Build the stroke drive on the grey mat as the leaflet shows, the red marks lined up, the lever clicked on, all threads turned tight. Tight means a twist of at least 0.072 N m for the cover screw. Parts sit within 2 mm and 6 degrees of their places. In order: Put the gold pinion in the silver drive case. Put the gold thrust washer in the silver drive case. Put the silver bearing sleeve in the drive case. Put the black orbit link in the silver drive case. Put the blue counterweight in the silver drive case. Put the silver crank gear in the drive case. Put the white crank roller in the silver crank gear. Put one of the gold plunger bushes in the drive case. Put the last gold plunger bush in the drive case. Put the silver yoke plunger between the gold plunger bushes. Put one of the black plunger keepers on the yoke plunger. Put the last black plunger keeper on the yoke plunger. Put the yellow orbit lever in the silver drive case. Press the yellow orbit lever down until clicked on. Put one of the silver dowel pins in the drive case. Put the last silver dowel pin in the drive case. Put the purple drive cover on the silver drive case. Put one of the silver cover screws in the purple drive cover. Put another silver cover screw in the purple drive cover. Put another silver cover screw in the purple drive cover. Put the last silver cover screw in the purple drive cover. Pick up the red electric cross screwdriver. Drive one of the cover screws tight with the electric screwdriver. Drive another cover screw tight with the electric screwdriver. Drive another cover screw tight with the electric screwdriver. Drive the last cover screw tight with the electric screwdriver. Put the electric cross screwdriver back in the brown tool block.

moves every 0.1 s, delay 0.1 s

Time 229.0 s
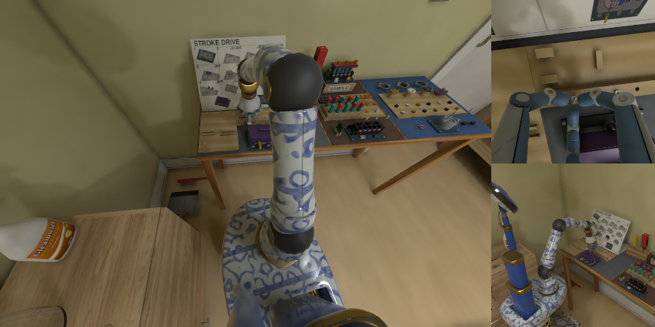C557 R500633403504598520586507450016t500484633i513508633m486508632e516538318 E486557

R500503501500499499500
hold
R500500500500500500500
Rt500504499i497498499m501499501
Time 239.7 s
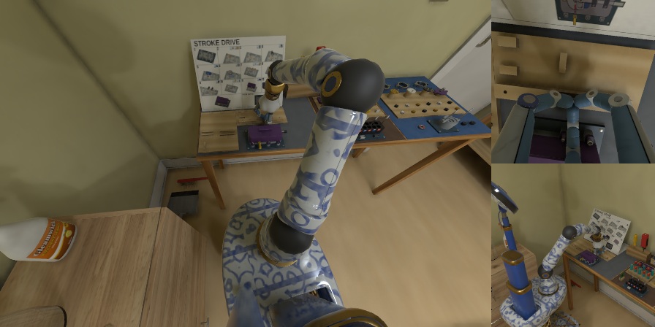C557 R518634406491598520595514472003t500491633i509505633m492504633e543541321 E486557

R500495500m502499498
R500492500i497497498
R500490500
R500486499501500501500
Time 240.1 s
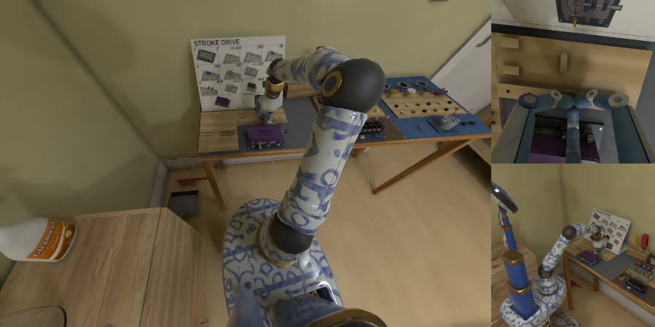C557 R518632405491598520595514472003t500492633i509505633m491505633e543541320 E486557

R501482497
R505477488503500501500
R508475478505500502500
R512481468506500503500
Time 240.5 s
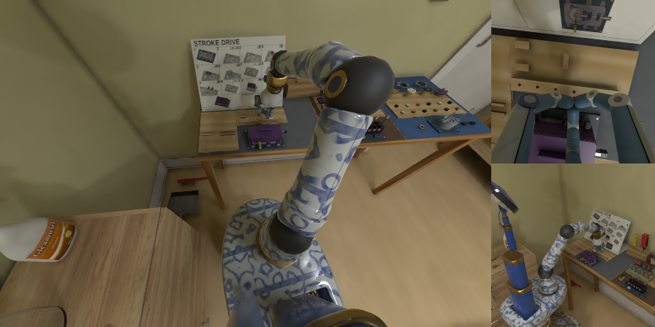C557 R519625403490597522595516472003t500492633i509505633m491505632e542537314 E486557

R515491461507500503500
R515496457508500504500
R515497456508500504500
R516499456508500504500
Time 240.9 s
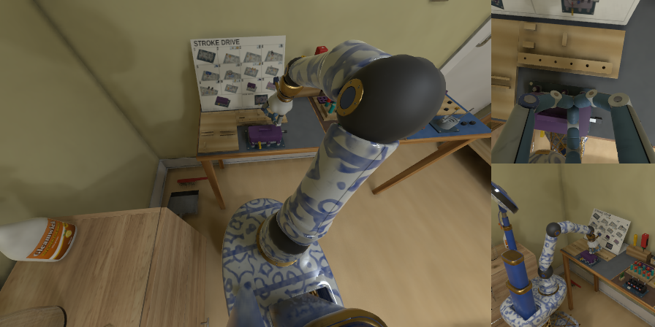C557 R524619388485593533594524474003t500492633i509505633m491505632e535528292 E486557

R516499457507499504500
R516500458507499504500
R513505463506500503500
R506516481504500502500
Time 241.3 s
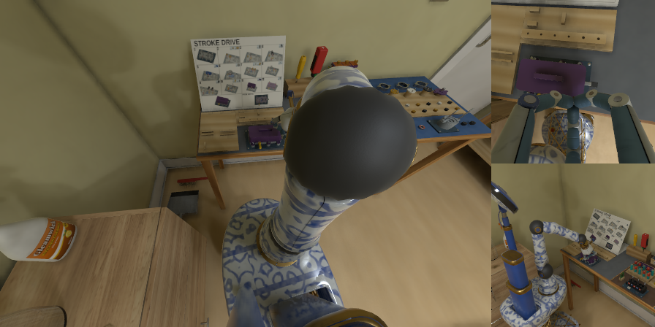C557 R531618371481588543592531477003t500492633i509505633m491505632e515526275 E486557

R499526500502499502500
R497525508
R496517507500500500500
R497508505
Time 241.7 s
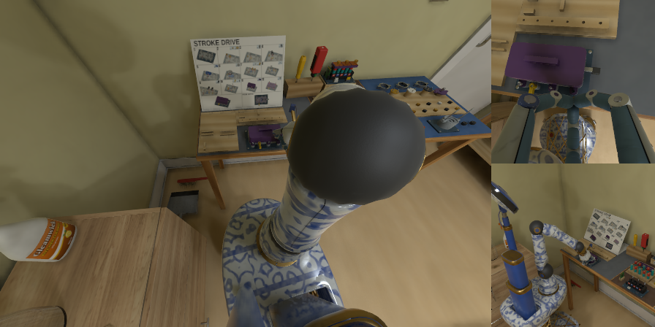C557 R533627365478585549591535480003t500492633i509505633m491505632e519525276 E486557

R499502502
hold
Ri497499498m503497498
hold
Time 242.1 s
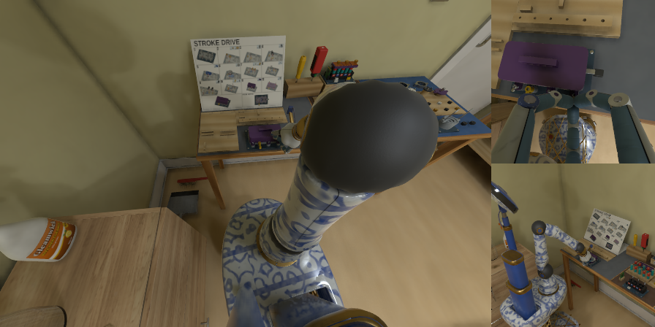C557 R532630367478585549591535480003t500492633i509505633m491505632e521525278 E486557

R499501501
R499502502
R499502502
R499502501
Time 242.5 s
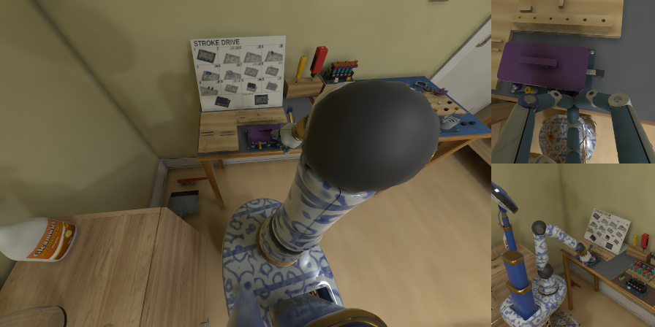C557 R532630367478585549591535480003t500492633i509505633m491505633e522525278 E486557

R499502501
R500502501
R500502500
hold
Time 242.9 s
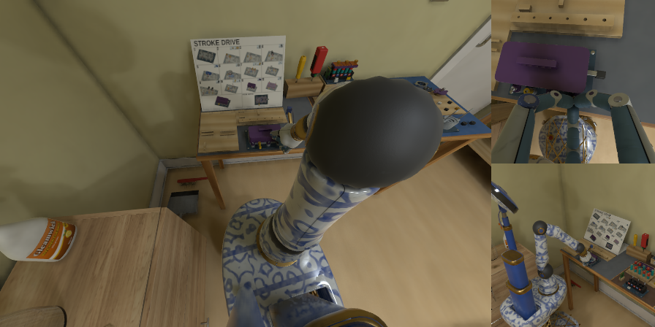C557 R532631367478585549591535479003t500492633i509505633m491505633e523525279 E486557

R500501500
R500501500
hold
hold
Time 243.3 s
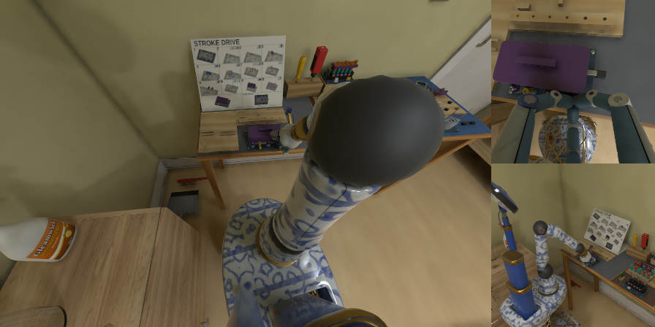C557 R532632367478585549591535480003t500492633i509505633m491505633e523525279 E486557

R500502501
R500503502
hold
hold
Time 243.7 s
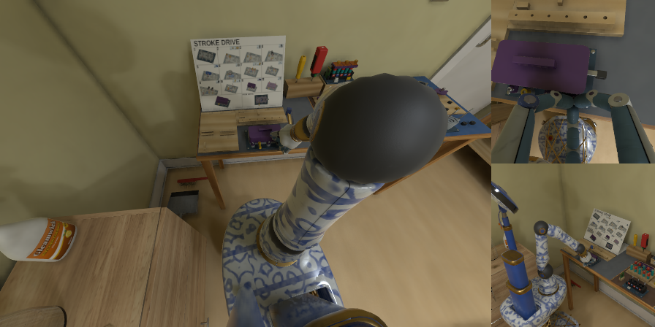C557 R531632368478585549591535480003t500492633i509505633m491505633e524525280 E486557

hold
Rt500501499i498500499m502499498
Rt500500501i499500500m501500500
Rt500499500i501501500m499501500
Rt500498500i502501500m498501500
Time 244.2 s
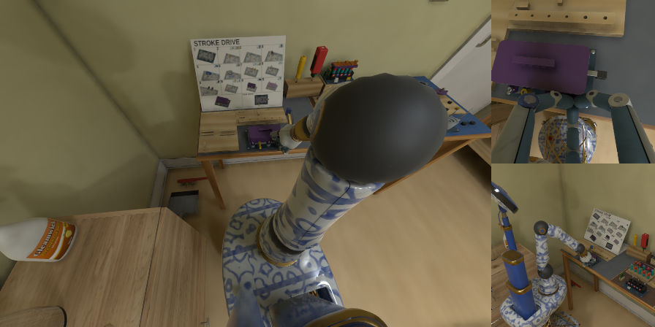C557 R531632368478585549591535480003t500492633i509505633m491504633e524525280 E486557

Rt500497500i503501500m497501500
Rt500495500m498501500
Rt500497500m499501500
Rt500498499
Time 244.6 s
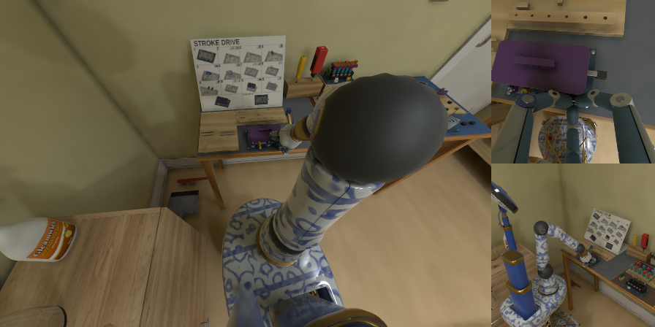C557 R531632368478585549591535480009t500489633i511506633m489506633e524525280 E486557

R500499499
R500497498
R501495497
R502494497
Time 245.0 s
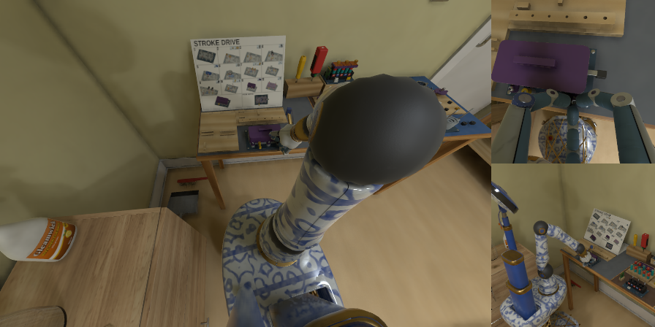C557 R532632367478585549591535479010t500487632i512507633m489506633e524525279 E486557

R501495497
hold
hold
hold
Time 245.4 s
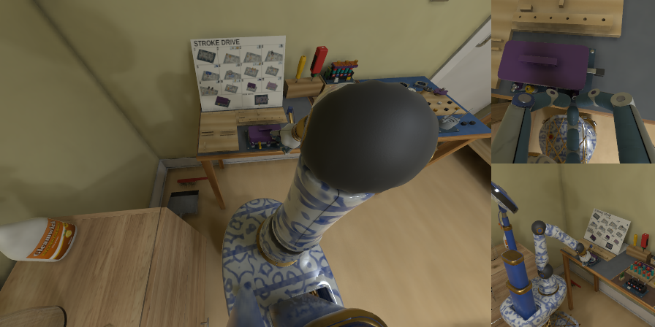C557 R532630366478585549591535479011t500487632i512507633m489506633e521525278 E486557

Rt500505500i495497499m505498500
hold
Rt500505500
Rt500505500i496497500m505497500
Rt500501500i499500500m501499500
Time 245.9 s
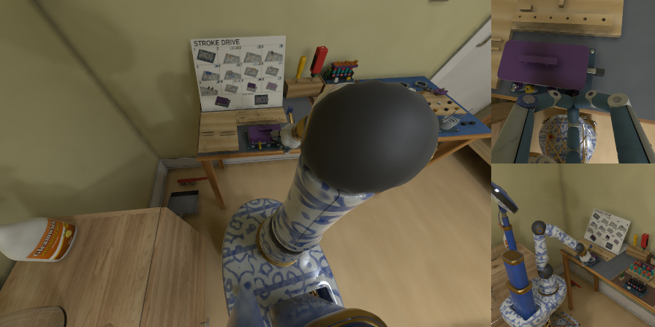C557 R532630366478585549591535479002t500491633i508504633m493505633e521525278 E486557

Rt500502498i496498497m504498497
R501500499498500499500t500503498i496498497m504497497
R501500497495499498500m504497497
R502500496493498496500
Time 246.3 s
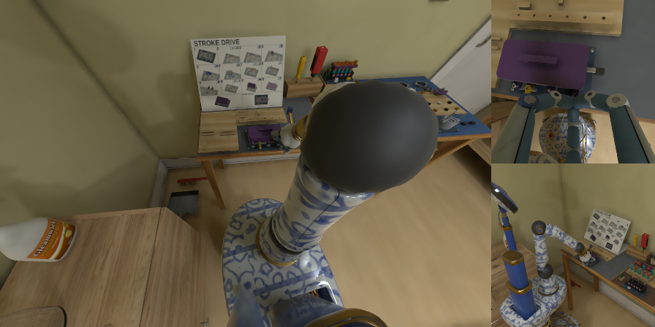C557 R532630366479586547592534479000t500492633i507504633m494504633e521525278 E486557

R502501496492498495500
R501503497490498495500
R501505499490497494500
R500506501491497495500
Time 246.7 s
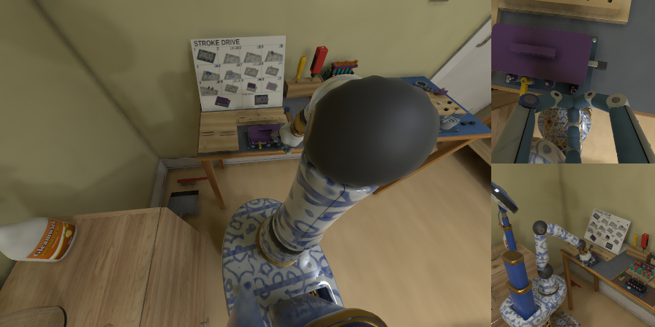C557 R533631364484593534595524478000t500492633i507504633m494504633e522525279 E486557

R500506501492498496500
R500504502495499497500
R499501503
R499500502499500499500
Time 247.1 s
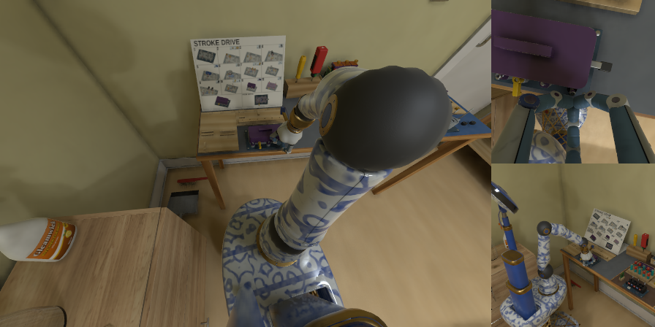C557 R533633364488596525596517479000t500492633i507504633m494504633e528526284 E486557

R499500503
R499499503
R499499503
R499500503
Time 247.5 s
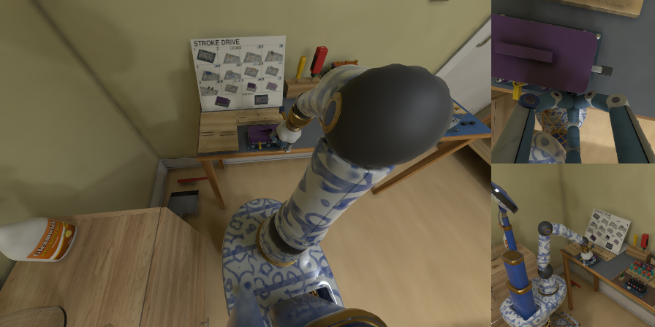C557 R532633366489596524596516479000t500492633i507504633m494504633e529526285 E486557

R500500503
R500500503
hold
R500498501
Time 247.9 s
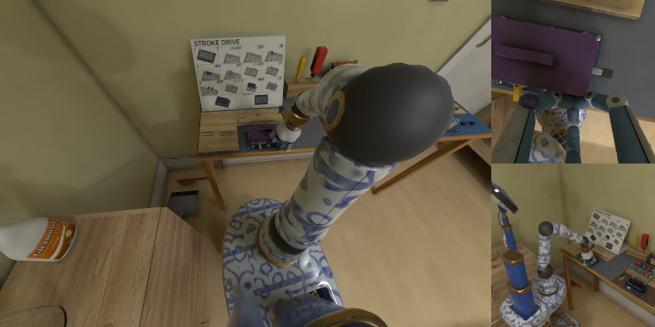C557 R532633367489596524597516479000t500493633i507504633m494504633e530526286 E486557

R501496498
R501495494
R500495493
R500496495
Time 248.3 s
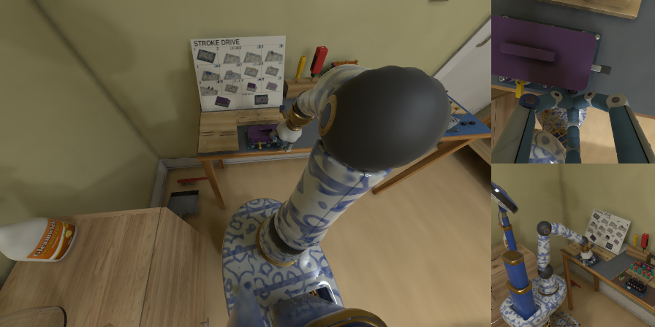C557 R532632365489596525596516479000t500493633i507504633m494504633e528526284 E486557

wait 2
R500500500
hold
R500498500
R500494500e499494500
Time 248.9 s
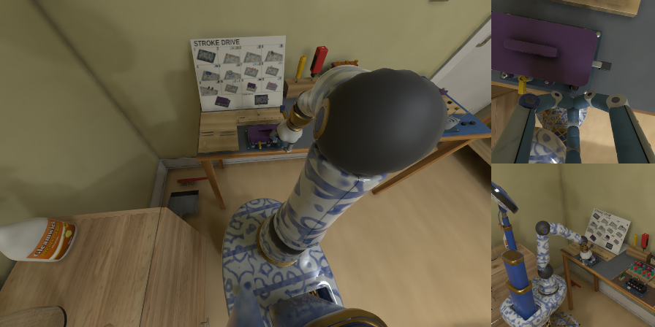C557 R532631364489596524596516479000t500493633i507504633m494504633e526525282 E486557

R500488500e500487500
R500482500e500482500
R500477500e497480498
R500475500e496480498
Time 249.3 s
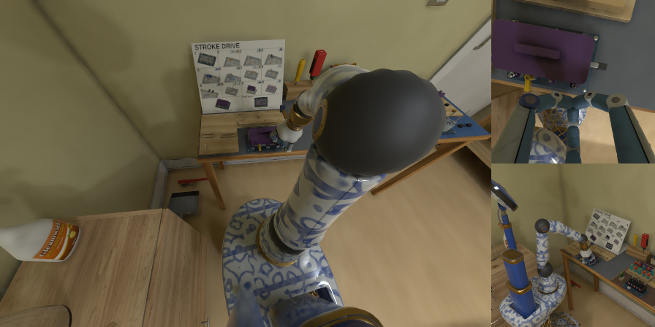C557 R532631364489596524596516479000t500493633i507504633m494504633e525524282 E486557

R500478500e498480499
R500481500e500480500
R500481500e501480500
R500480499e500480500
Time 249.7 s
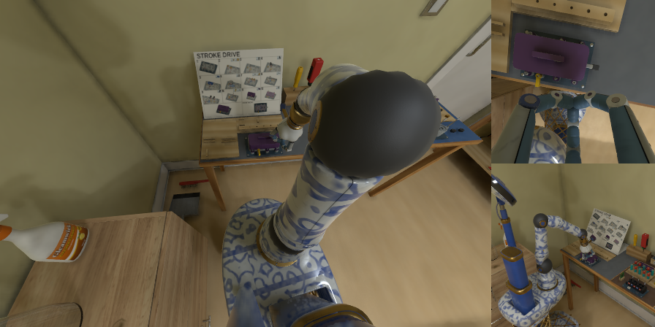C557 R532629364489596524597516479000t500493633i507504633m494504633e524524281 E486557

R500479500t500502498m504498497e500480500
R500480500e500480500
R500480500e500480500
R500481500e501480500
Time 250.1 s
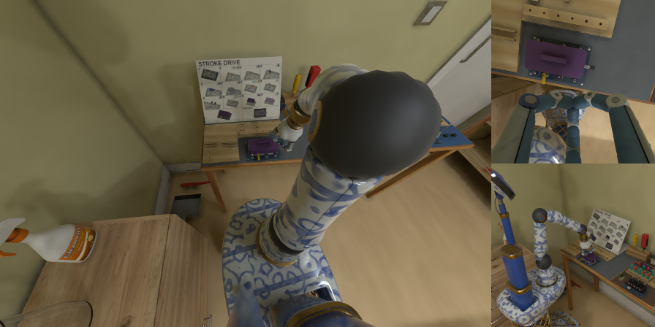C557 R532629364489596524596516479000t500493633i507504633m494504633e524525281 E486557

R500481500e501480500
R500481500e501480500
R500480500e500480500
R500482500e501480501
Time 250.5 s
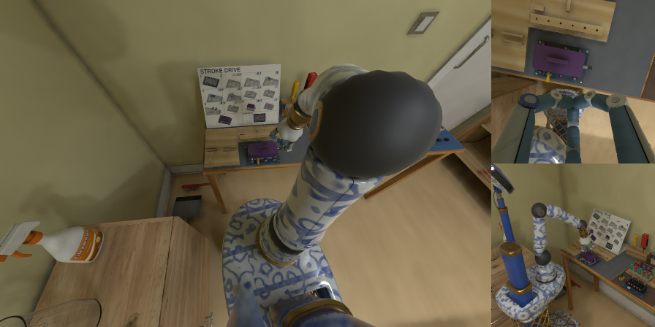C557 R532629364489596524596516479000t500493633i507504632m494504633e524525281 E486557

R500485500e504480503
R500491500e504486502
hold
hold
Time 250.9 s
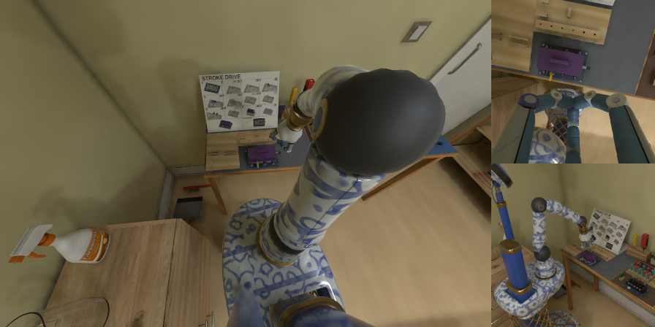C557 R532631364489596524596516479000t500493633i507504632m494504633e526525282 E486557

hold
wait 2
Rt500496504i502501504m498501503
Rt500479513i520512515m480512514
Rt500450518i542524518m458525518
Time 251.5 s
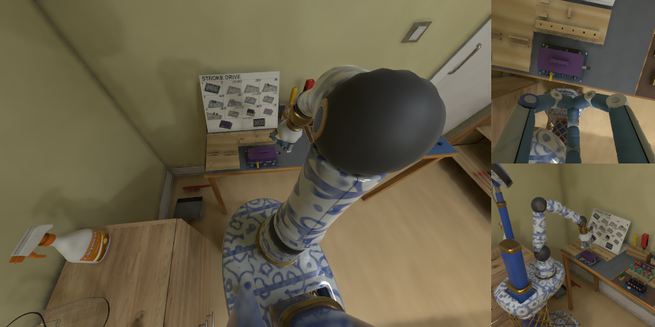C557 R532631364489596524596516479000t500493633i507504633m494504633e526525282 E486557

Rt500437511i550529513m444532511
Rt500456503i546526501m458524502
Rt500473497i529517496m474515496
Rt500486496i516509495m486508496
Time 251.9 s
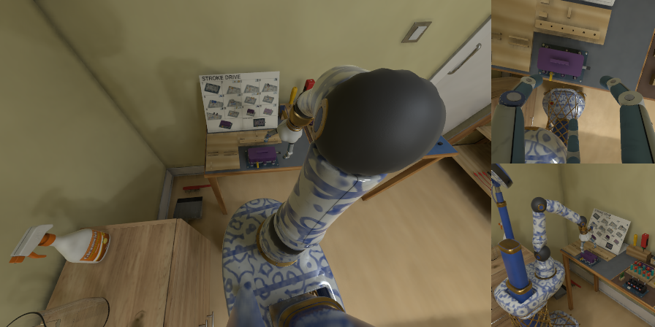C557 R532631364489596524596516479102t500438651i548528652m449530652e526525282 E486557

hold
Rt500495498
hold
hold
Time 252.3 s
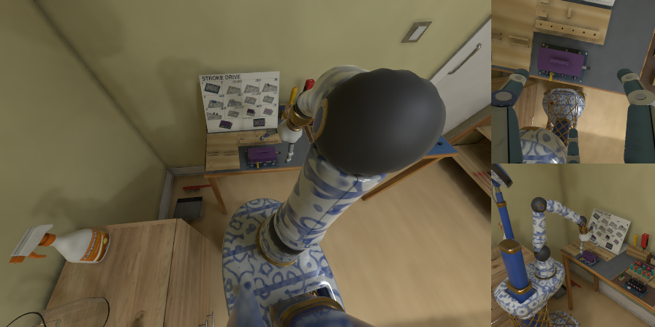C557 R532631364489596524596516479142t500419647i570540647m430541647e526525282 E486557

B502496500
B506487500
B512476500
R502500501500500501500 B517466500
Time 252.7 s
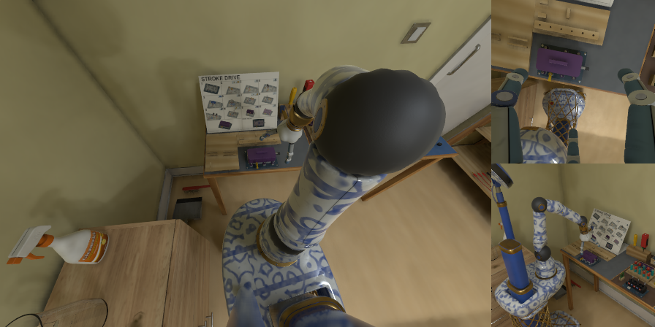C557 R532631364489596525597516479142t500418646i571541647m430541647e526525283 E486557

B521458500
B524451500
B527446500
B528444500
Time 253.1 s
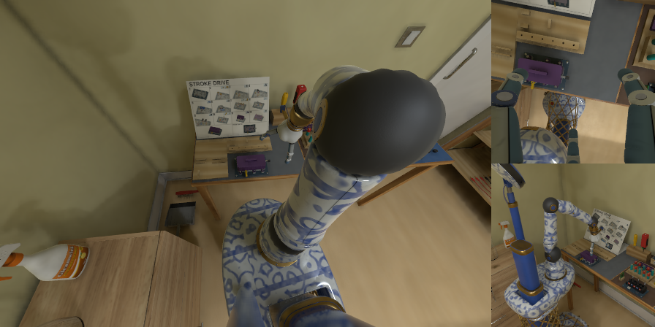C557 R532631364489596525596517479142t500418646i571541647m430541647e526525282 E486557

B528443500
B527445500
B526448500
B524453500
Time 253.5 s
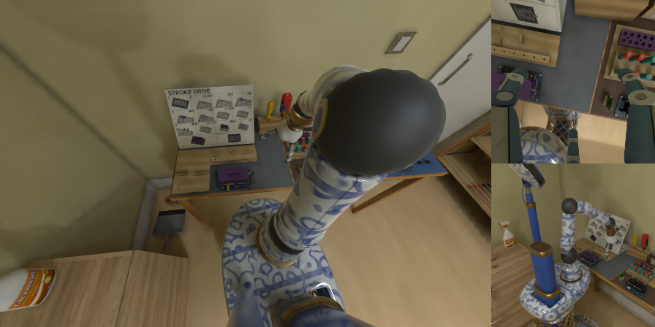C557 R532631364489596524596517479142t500418646i571541647m430541647e525525282 E486557

B520460500
B515469500
B510479500
B505489500
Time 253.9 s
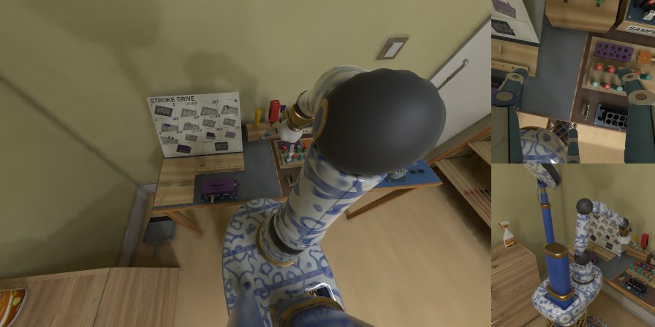C557 R532631364488596524596517479142t500418646i571541647m430541647e525525282 E486557

hold
hold
hold
hold
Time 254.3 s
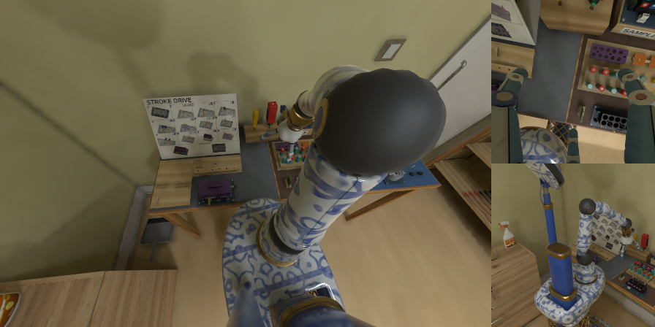C557 R532631364489596525596517479142t500418646i571541647m430541647e526525282 E486557

R499492507500487496500t500504500i497498500m502498499
R498485515499473492500t500510500i492496500m507496499
R498487520498465490500t500513500i490494500m509494500
R499491522499462490500t500511500i490494500m510494500
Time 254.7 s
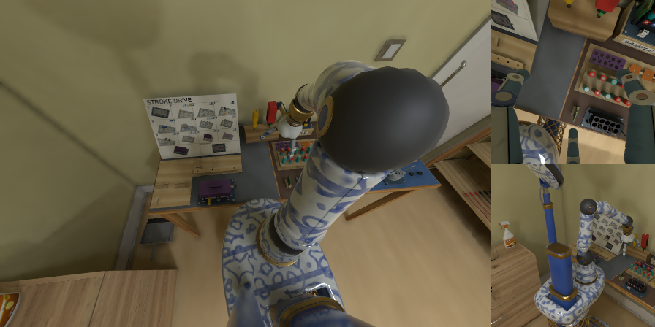C557 R532628367490597522599511499140t500422647i567539647m433539647e528526284 E486557

R498493522499461491500t500508500i490494500m510494500
R498494521498460491500t500505500i490495500m510494500
R498495520497459492500t500504500i490495500m510494500e527511525
R498495520497459493500t500505500i490494500m510494500e526513526
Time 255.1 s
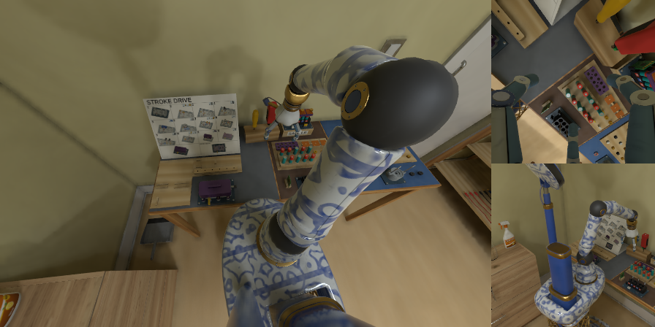C557 R531624376493599514583498556112t500435647i555532647m445532647e539528293 E486557

R499494520497460494500t500507500i490494500m510494500e522514526
R497494521497459494500t500508500i490494500m510494500e519516528
R497494523496458495500t500509500i490494500m510494500e518519531
R497493527496461496500t500509500i490494500m510494500e515522534
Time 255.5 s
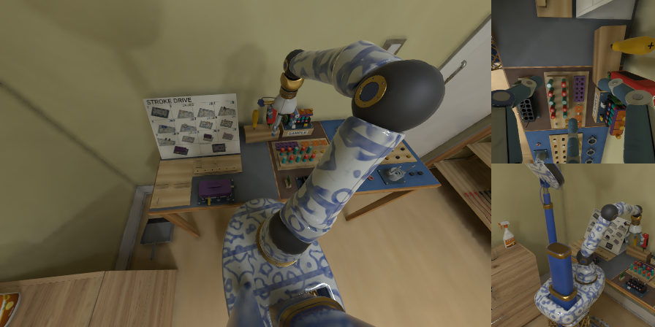C557 R530622385497600506533495594090t500442647i543525647m456525647e549535305 E486557

R497489538497471498500t500509500i496497500m509495500
R495486549498481499500t500508500i495497500m505498500
R495487551499491499500t500511500m503499500
R495489546t500501499i497498499m503499499
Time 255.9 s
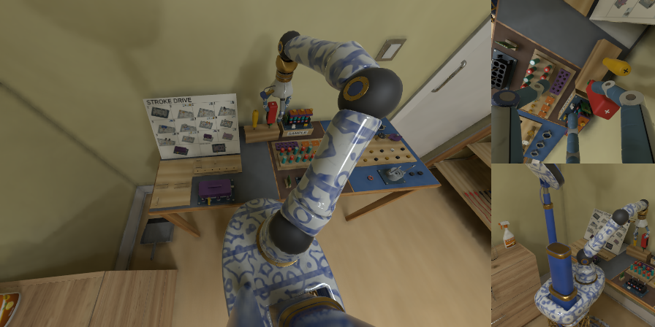C557 R529618399499600500489500599070t500452647i536520647m466519647e553547324 E486557

R496496535t500503500i494497499m506496499
R497503523t500504500i499500500m501499500
R499503512t500505500
Rt500505500
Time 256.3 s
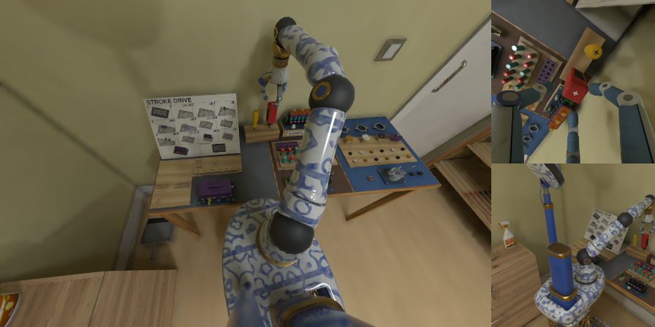C557 R527615416499600499484501599060t500457646i531518646m470517646e546559338 E486557

hold
hold
hold
R499510500
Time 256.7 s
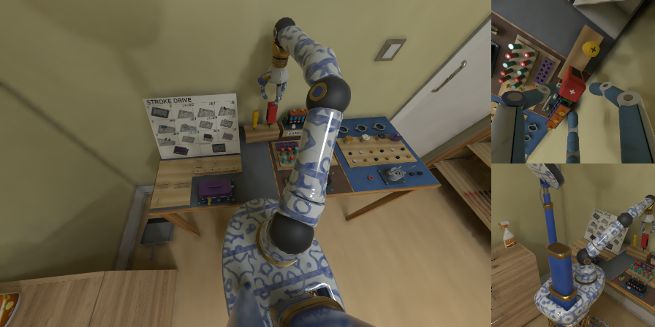C557 R527616418500600500485500599058t500463646i532519647m469518647e545559339 E486557

R499520501
R500526501
R500529501e509507502
R500530500500501500500
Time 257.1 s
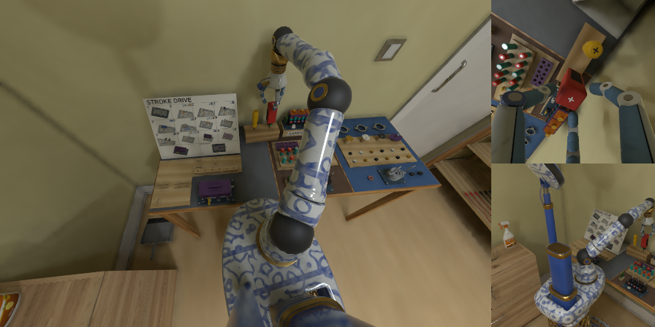C557 R527621418500600500485500599058t500463646i532519647m469518647e547560339 E486557

R501531500
R500530500500501500500
R500528500
R500523500
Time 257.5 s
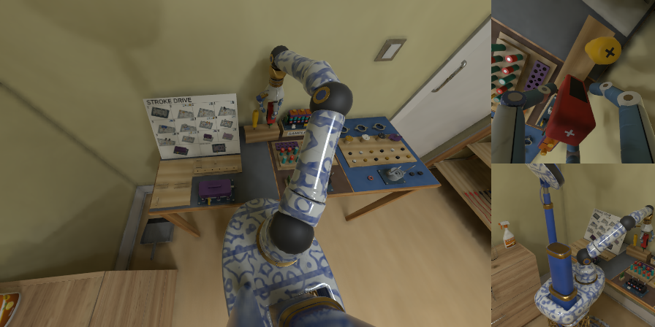C557 R527637418500600499486501599058t500463646i532519647m469518647e549564341 E486557

R500517500t500503500i497498500m503499500
R500509500t500505500i496497500m504498500
Ri496497500m504498500
Rt500505500i495497500m504497500
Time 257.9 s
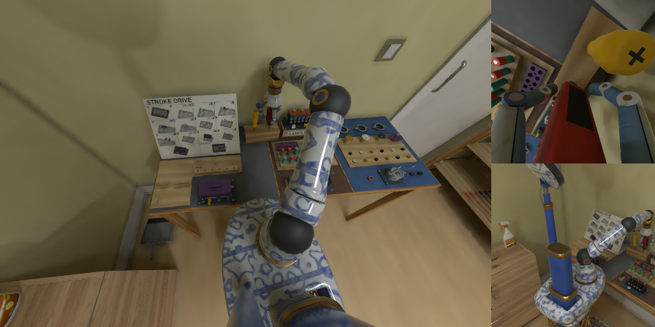C557 R527645418500600499486501599055t500464646i531518647m470518647e550566342 E486557

Rt500505500i495498500m500499500
Rt500500501i495498500
Rt500507498i491495497m510494497
Rt500522490i473484485m530483485
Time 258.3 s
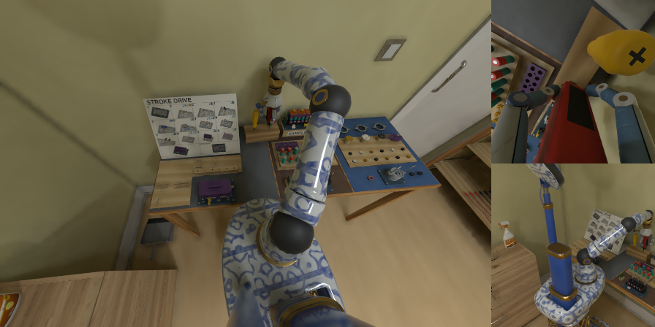C557 R527645418500600500486500599048t500469647i526516647m471517647e550566342 E486557

Rt500535481i461477471m543476470
Rt500537478i457476465m545475465
R500497500
R500490500t500535480
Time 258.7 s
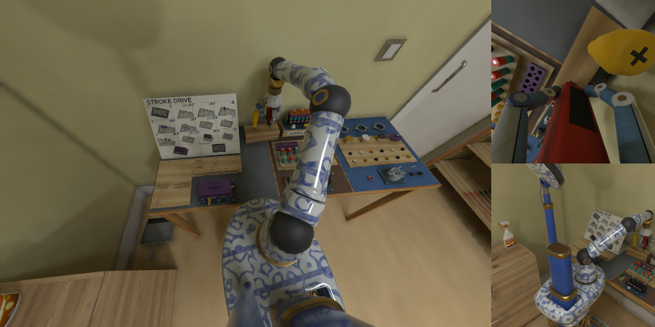C557 R527645418500600499486501599042t500472645i525513646m474515646e550566342 E486557

R500481500t500534481
R500473499
R500469499e498493496
R499467500e497494497
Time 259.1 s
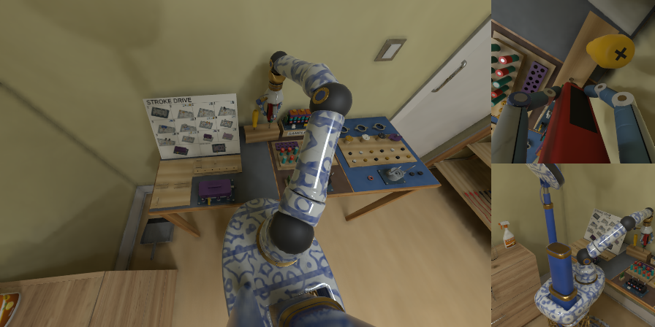C557 R527638418500600500486500599041t500472645i525514646m474515646e549563341 E486557

R498468498500501500500e496492496
R492472488500503500500e496484489
R484478476500507500500e497477481
R473488462500514500500e497469472
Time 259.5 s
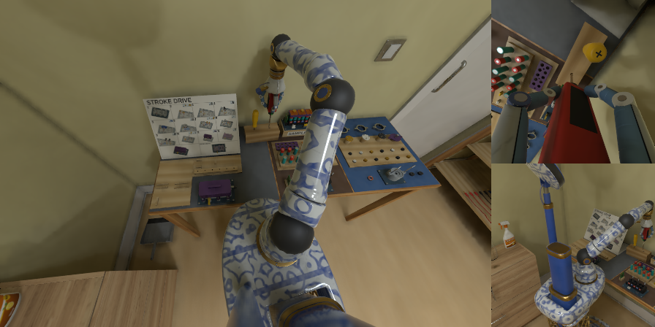C557 R525625416500600500488500599041t500472645i525514646m474515646e548559338 E486557

R465499452500520500500e494465467
R461503446500523500500
R460504445499523500500
R460505445499521501500
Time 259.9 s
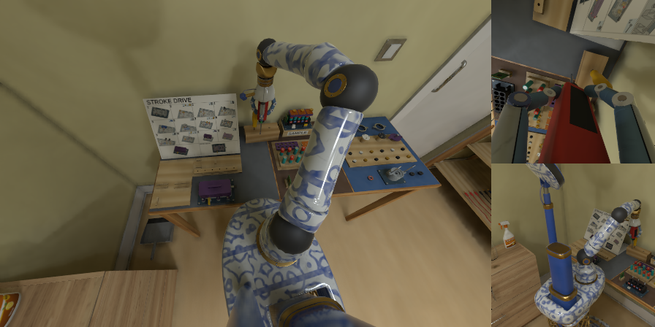C557 R511623397500600501516499599041t500472645i525514646m474515646e545544324 E486557

R460505445499518501500
R460504444499511501500i457478467m544476466e480480467
R460504445e482484469
R461504445e480487470
